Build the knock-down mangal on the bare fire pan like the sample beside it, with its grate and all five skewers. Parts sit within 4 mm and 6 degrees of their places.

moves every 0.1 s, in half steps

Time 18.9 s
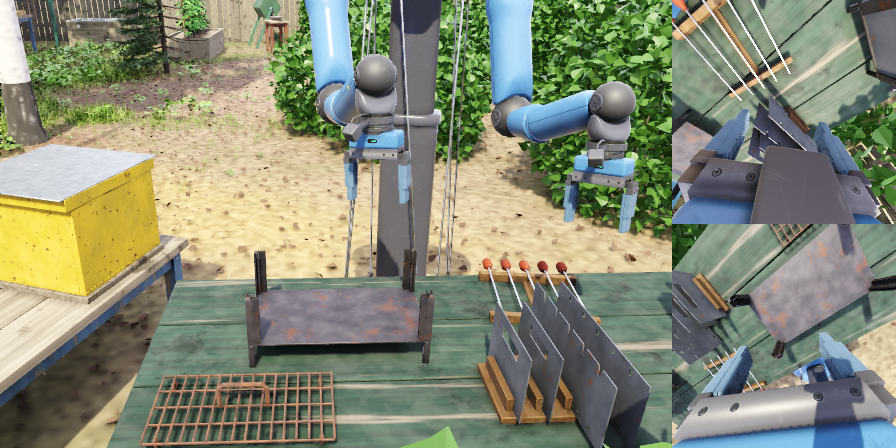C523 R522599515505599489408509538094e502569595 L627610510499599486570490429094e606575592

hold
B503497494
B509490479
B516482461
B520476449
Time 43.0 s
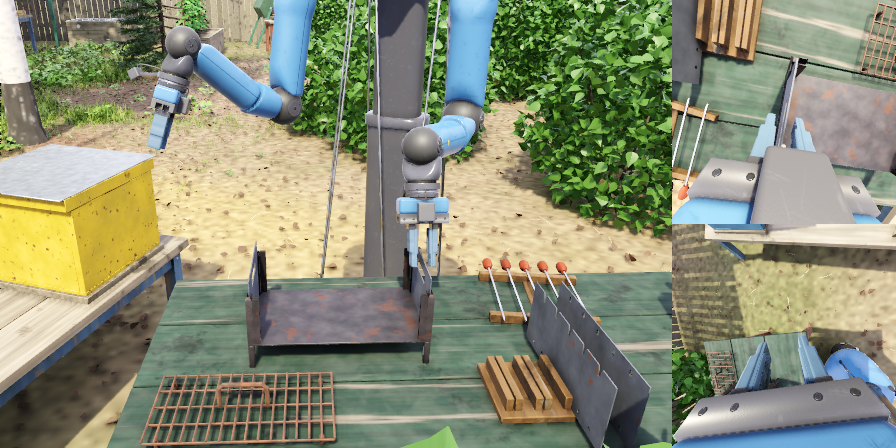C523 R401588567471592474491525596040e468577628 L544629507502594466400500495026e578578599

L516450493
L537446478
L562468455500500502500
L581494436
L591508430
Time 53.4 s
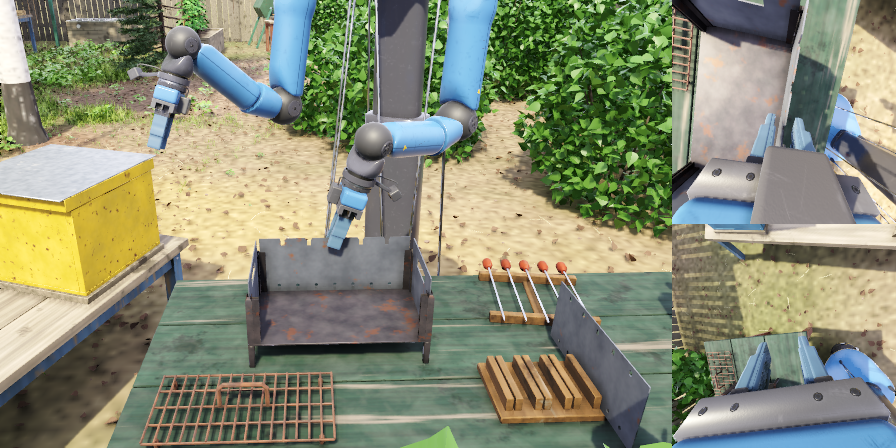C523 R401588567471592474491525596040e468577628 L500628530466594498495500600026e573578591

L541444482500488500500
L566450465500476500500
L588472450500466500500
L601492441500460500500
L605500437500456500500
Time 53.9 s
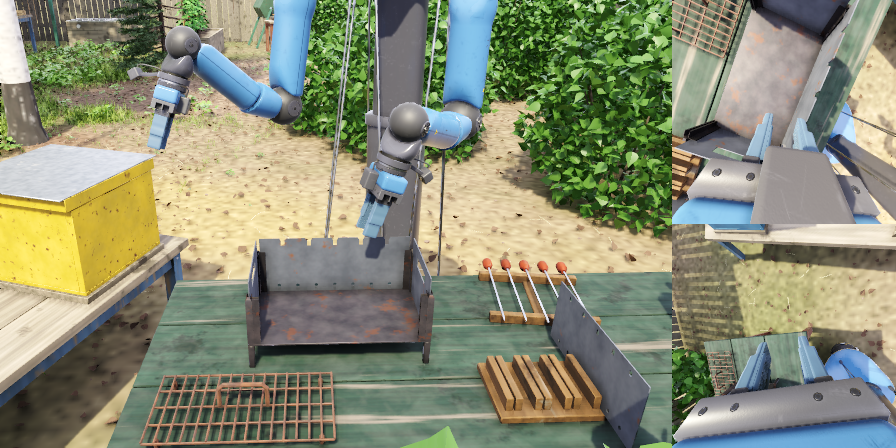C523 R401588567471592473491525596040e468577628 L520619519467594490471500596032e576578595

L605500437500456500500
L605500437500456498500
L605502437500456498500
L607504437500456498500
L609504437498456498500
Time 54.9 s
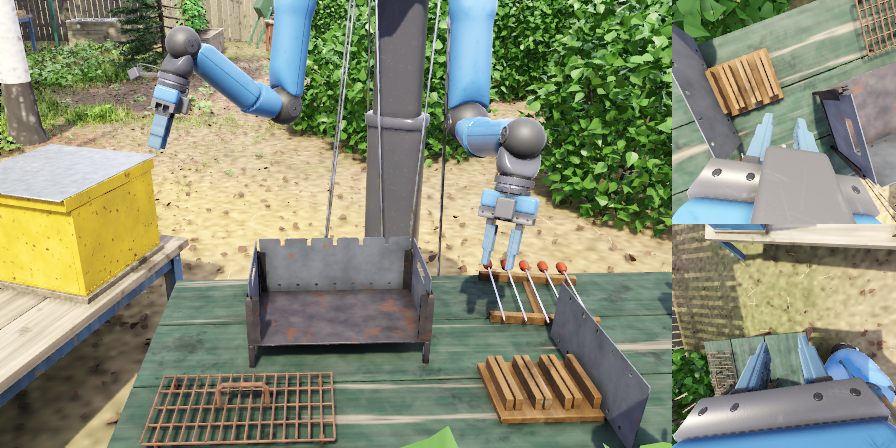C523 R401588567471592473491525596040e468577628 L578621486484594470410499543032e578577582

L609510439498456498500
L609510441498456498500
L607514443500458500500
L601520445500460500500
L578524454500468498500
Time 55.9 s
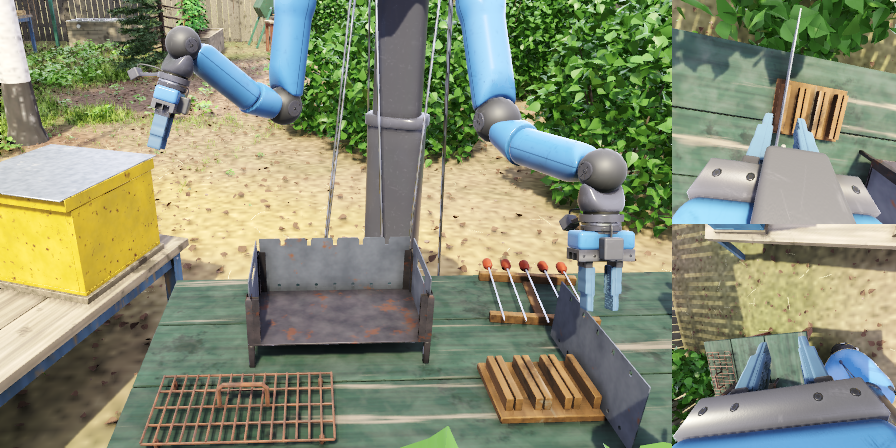C523 R401588567471592474491525596040e468577628 L613629465501594466400500496032e588570561

L500498502500498500500
hold
hold
L498514494
L498530490
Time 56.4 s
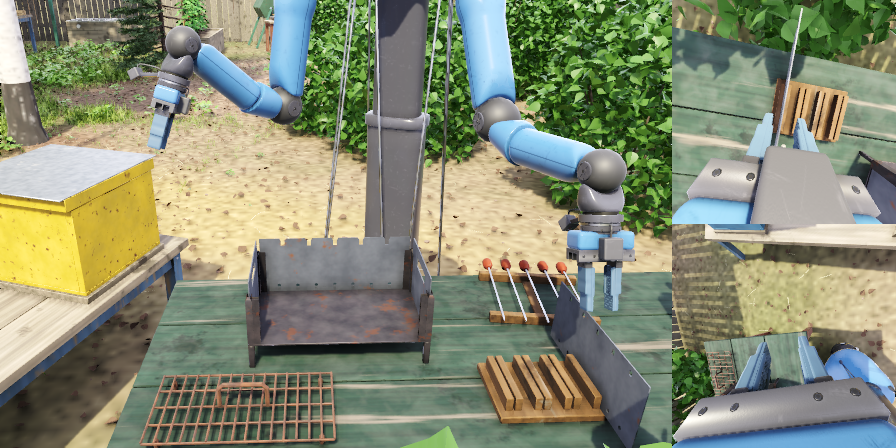C523 R401588567471592474491525596040e468577628 L613630465501594466400500495032e588570561

L501538486
L501540486498502500500
L501536486
L500530490
L500514494
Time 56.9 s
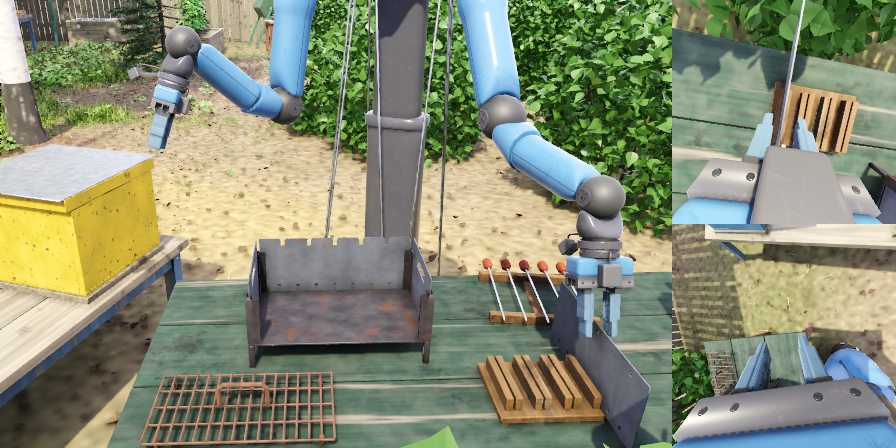C523 R401588567471592474491525596040e468577628 L613640461501594465400500496032e589568556

hold
hold
hold
L502500500
hold
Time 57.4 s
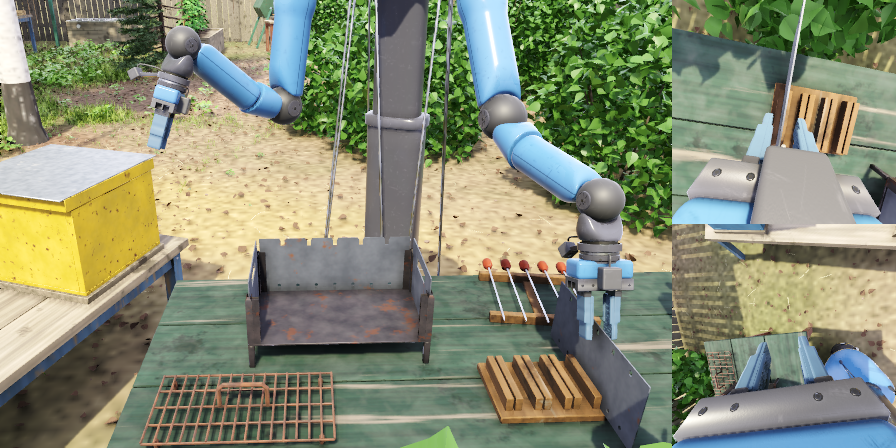C523 R401588567471592474491525596040e468577628 L614641461501594465400500496032e589568556

L500500500
hold
L500500500500500500468
hold
L500498500
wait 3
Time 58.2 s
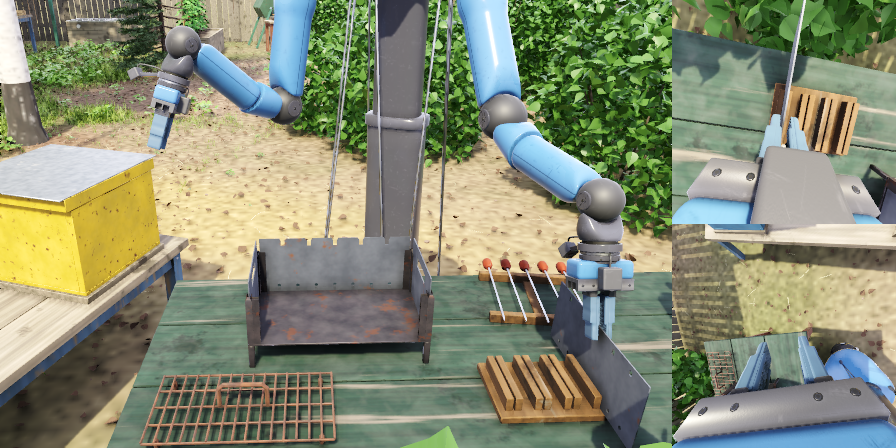C523 R401588567471592474491525596040e468577628 L614641461501594465400500496006e589568556

hold
hold
L500496502
L500482502
L500464500
L492442498500504498500
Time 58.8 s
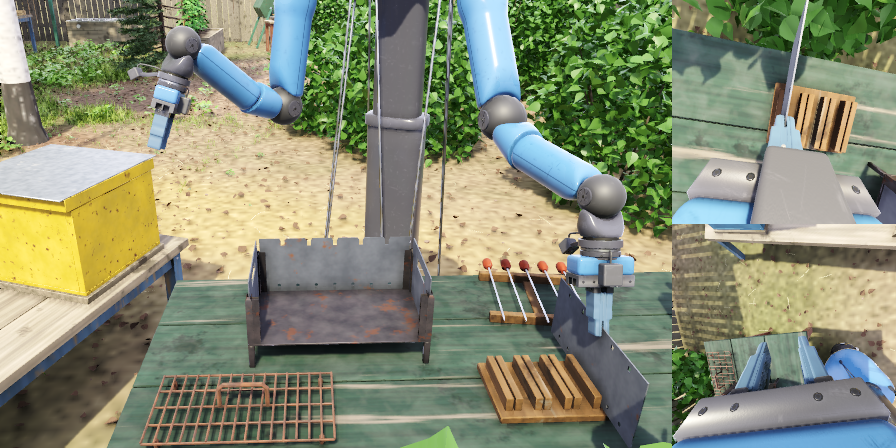C523 R401588566471592474491525596040e468577628 L614639461501594466400500496002e589568556

L476432503500510498500
L438436505498528500500
L399448509498546500500
L379462512500552500500
L373466512500554500500
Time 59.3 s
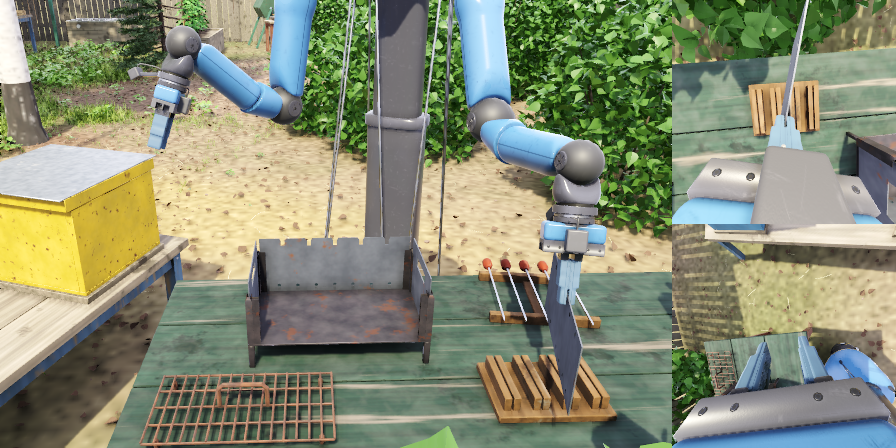C523 R401588567471592474491525596040e468577628 L594624463492594467404501526002e584571561

L373468514498554500500
L375464514498552500500
L377462514500550500500
L375460512500552500500
L375460510498556500500
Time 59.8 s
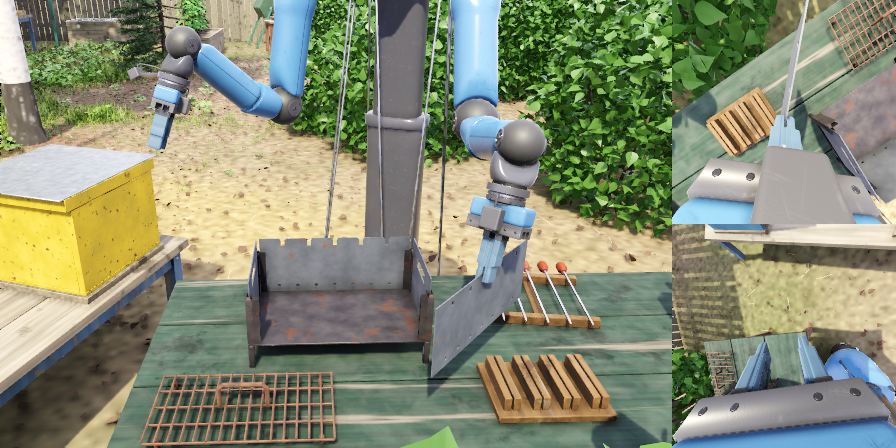C523 R401588567471592474491525596040e468577628 L563616466479594474424501566002e576571560

L376460506498558498500
L375462510498558498500
L377462516498554500500
L381464529500546502500
L386464539500540504500
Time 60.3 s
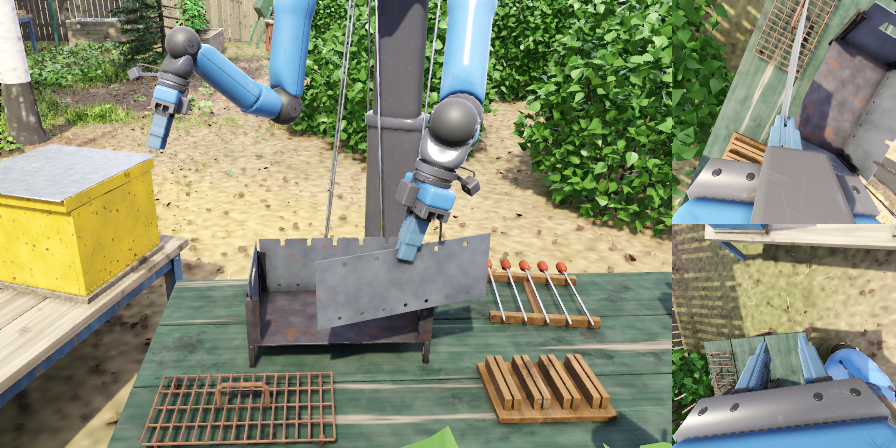C523 R401588566471592474491525596040e468577628 L526606471469594489472502596002e565566553

L390466547502534504500
L398474547502526502500
L426490537502518502500
L455502526502510502500
L481504511
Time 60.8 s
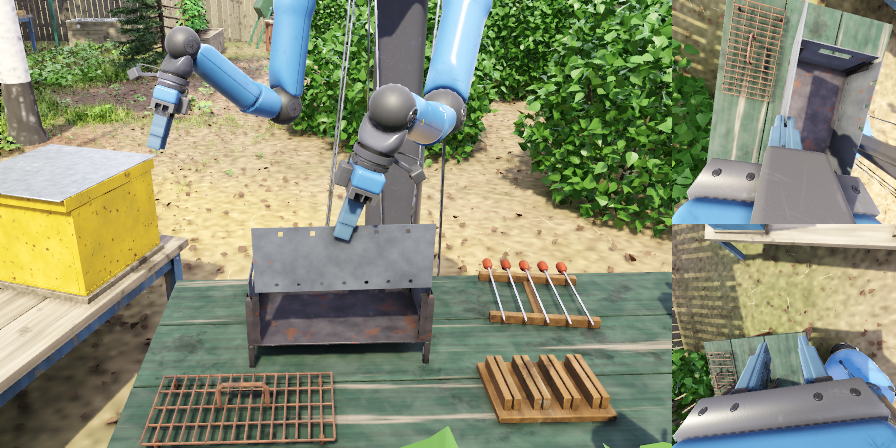C523 R401588567471592474491525596040e468577628 L503603481466594498494500600002e556565553

L498498504500502500500
hold
hold
L500496500
hold
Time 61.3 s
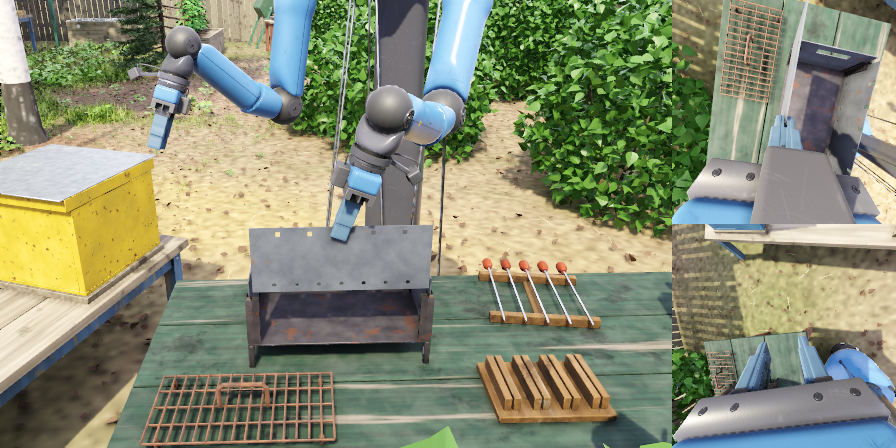C523 R401588567471592474491525596040e468577628 L502603481466594499495500600002e556564553

hold
hold
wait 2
L502494502
L502494504
hold
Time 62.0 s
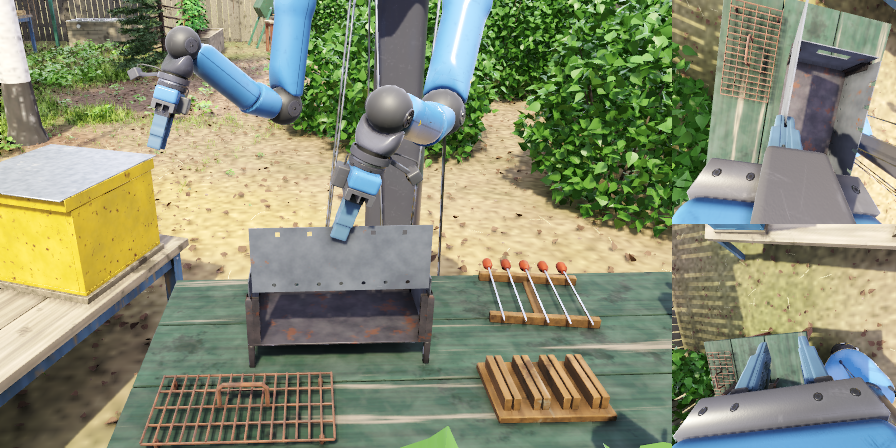C523 R401588567471592474491525596040e468577628 L502603481466594498495500600002e556565553

hold
hold
L502502504500500502500
L500510506
L500514504
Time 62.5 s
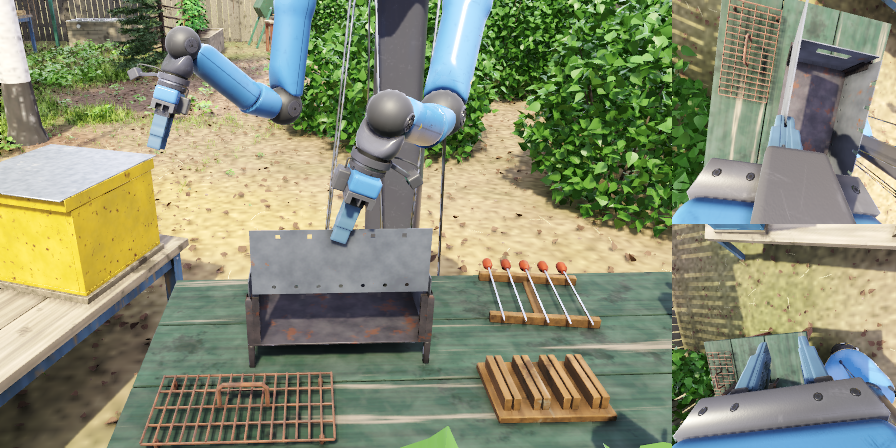C523 R401588567471592474491525596040e468577628 L502605482465594499495500600002e557565554

L500512502
L502512502
L502514502
L500526500
L500538502
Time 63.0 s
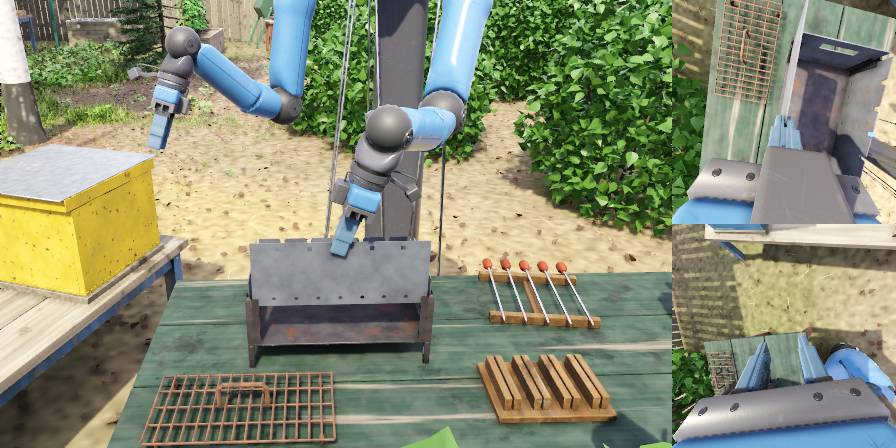C523 R401588567471592474491525596040e468577628 L502612482465594499495500600002e557566555

L502548502
L502552502
L502554502
L500550502
L500536502
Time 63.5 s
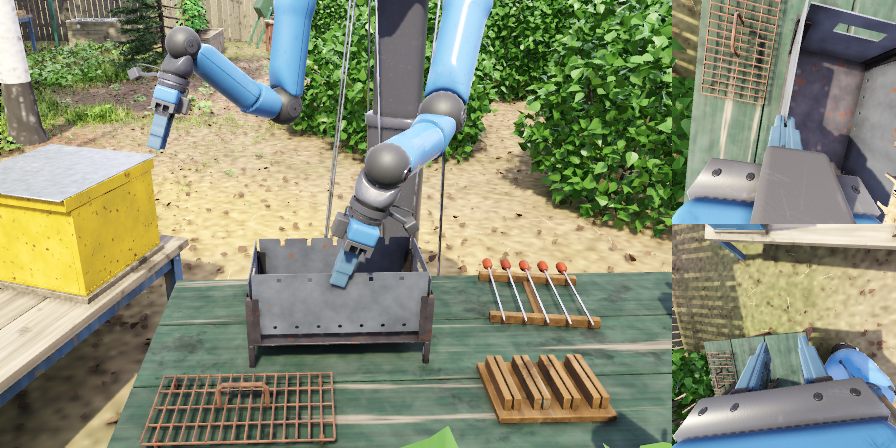C523 R401588567471592474491525596040e468577628 L502627482465594499495500600002e557566555

L502522502
L502512502
L500506500
L500502500
hold
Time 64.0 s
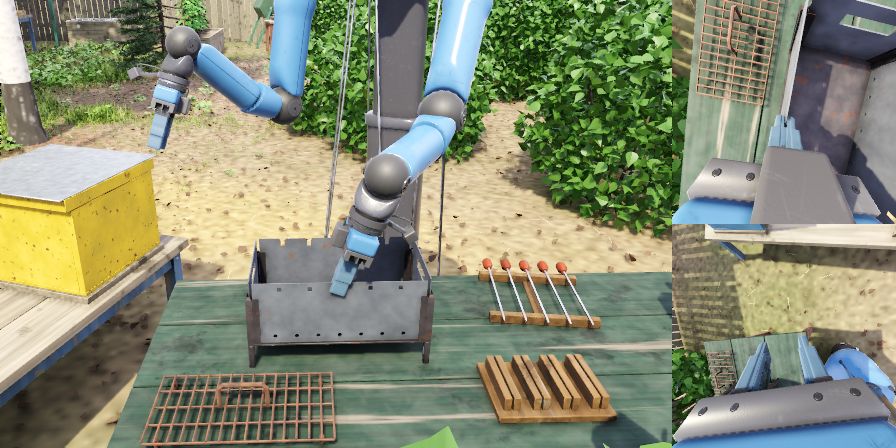C523 R401588567471592474491525596040e468577628 L502631482465594498495500600002e557566555

hold
L502500502500500500524
hold
hold
hold
hold
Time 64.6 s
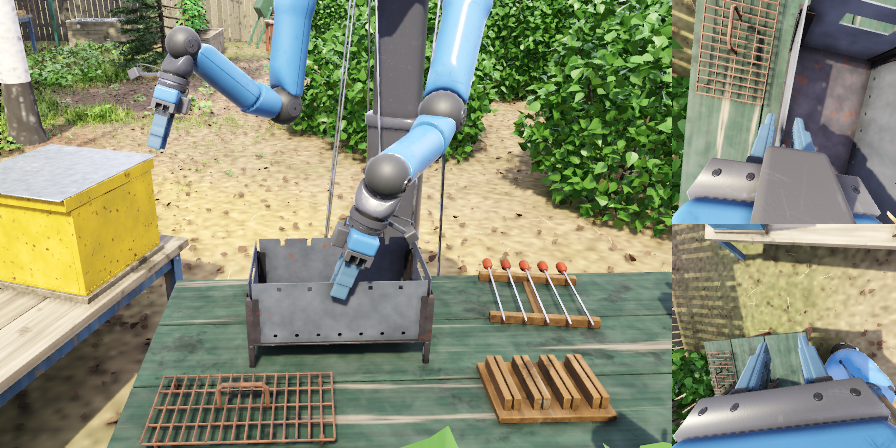C523 R401588567471592474491525596040e468577628 L502631482465594498495500600026e557566555

L500500500
L500498500
L502486500
L506470498500500500510
L516452491496498500500
L531442477490494500500
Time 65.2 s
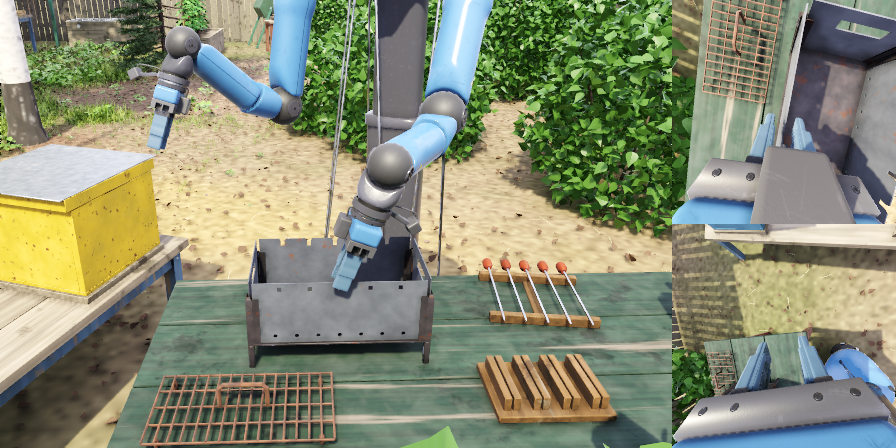C523 R401588567471592474491525596040e468577628 L504624481465594497495501600034e558566556

L550462452482490497500
L565490429474486495500
L565520425472486495500
L557540437476488497500
L538544460484492497500
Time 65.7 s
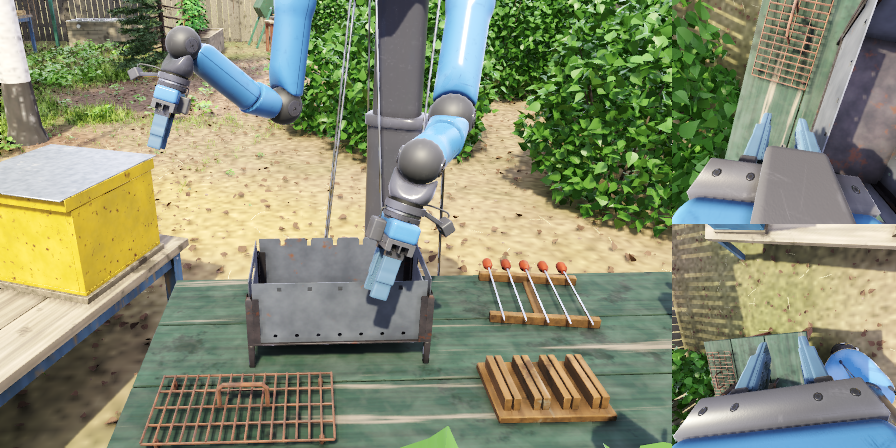C523 R401588567471592474491525596040e468577628 L519624465469592474484522596036e563567556

L517534483492494498500
L504518496
L500506500498500500500
hold
hold
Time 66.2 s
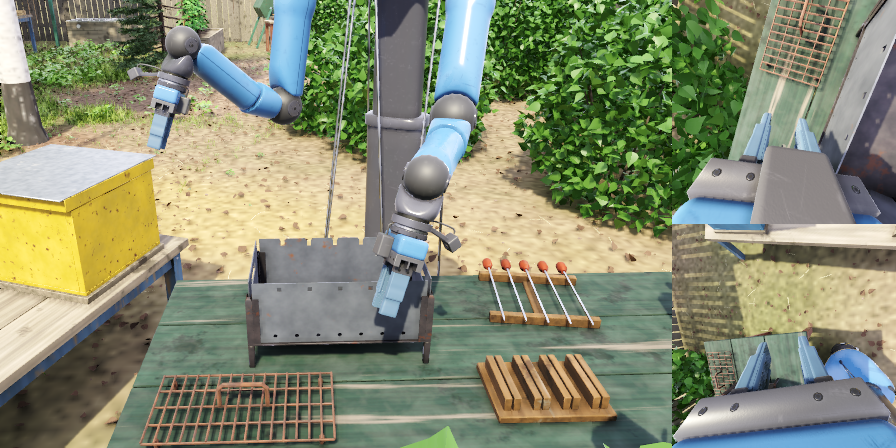C523 R401588567471592474491525596040e468577628 L521629462471591470482526595036e563568556

hold
hold
hold
L498500500
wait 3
B502499499
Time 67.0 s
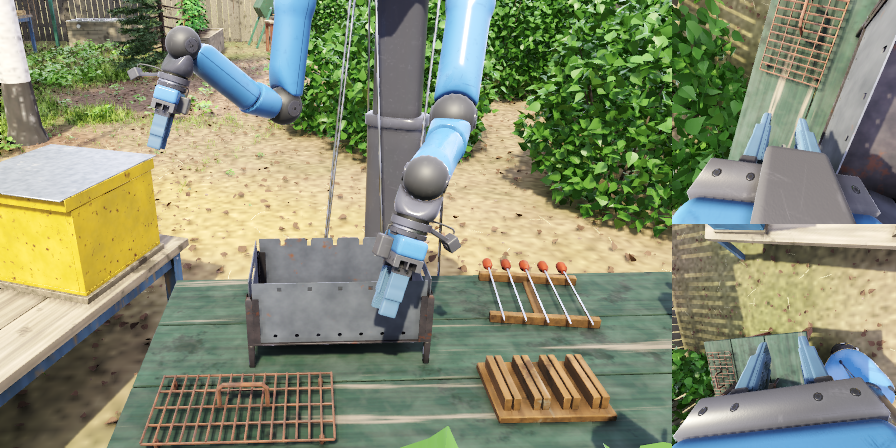C523 R401588567471592474491525596040e468577628 L521629462471591470482526595036e563567556

B507495495
B514490489
B520486484
B525482481
B529479479
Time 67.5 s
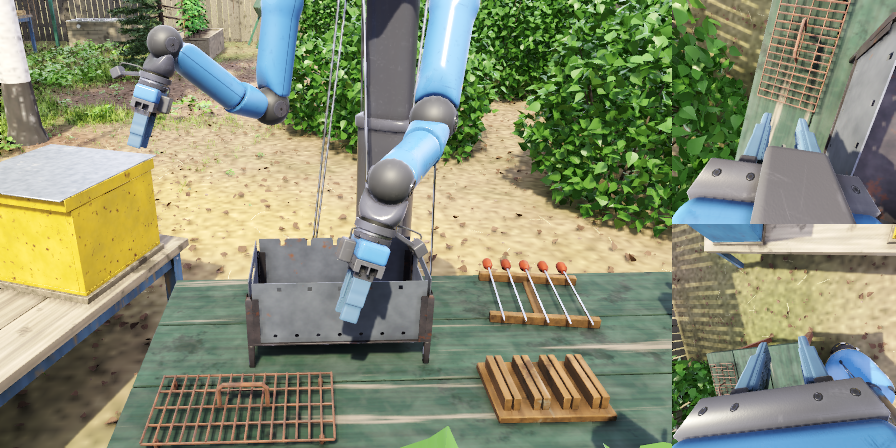C523 R388588568470592475496525597040e459577626 L502629457469591471487526596036e551567549

B531478477
B530479477
B528481478
B524483481
B519487485
